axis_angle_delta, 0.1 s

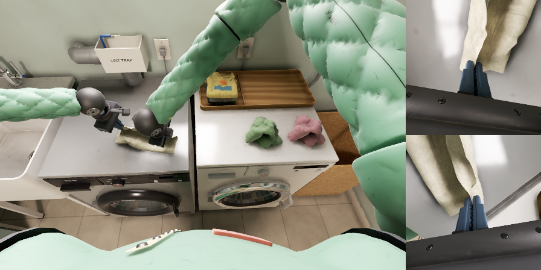R 566 152 60, 36 -9 -93, 90 -22 37, 2. L 612 355 67, 24 -5 -97, -94 23 -25, 2. Base. Head 0 56. Camera 134 8 722, 55 0 -83, 0 -100 0

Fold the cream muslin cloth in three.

right position: -1.4 0.3 -0.7; rotation: -0.25 -0.97 0.00 4.2; gripper: 0.0
left position: -1.5 0.5 -0.9; rotation: -0.28 -0.96 0.00 5.9; gripper: 0.5
base: 0.0 0.0 0.0
